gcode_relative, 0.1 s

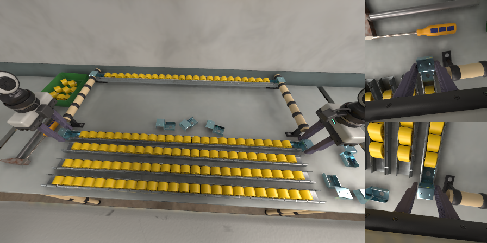R 413 -458 28, 0 0 -100, 100 0 0, 45. L 417 497 28, 0 0 -100, 100 0 0, 45. Base. Head 3 54. Camera 143 4 526, 58 3 -81, 5 -100 0

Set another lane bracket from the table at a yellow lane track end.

T1 G91 G1 X-1.0 Y-7.6 Z9.7 A0.0 B0.0 C4.1 S44.6
T2 G91 G1 X-3.0 Y-14.3 Z10.7
